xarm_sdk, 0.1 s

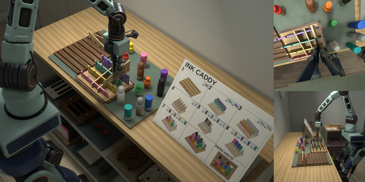R 433 -27 939, 1 0 -100, 0 -100 0, 4. Base. Camera -274 -828 1910, 51 48 -71, 72 -69 5
arm.set_servo_cartesian([432.8, -26.5, 939.1, 179.9, -0.5, 0.3])
arm.set_gripper_position(24)
base.move(0.0, 0.0, 0.0)

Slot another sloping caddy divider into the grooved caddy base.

arm.set_servo_cartesian([432.4, -27.4, 935.1, 180.6, -0.3, -0.2])
arm.set_gripper_position(0)
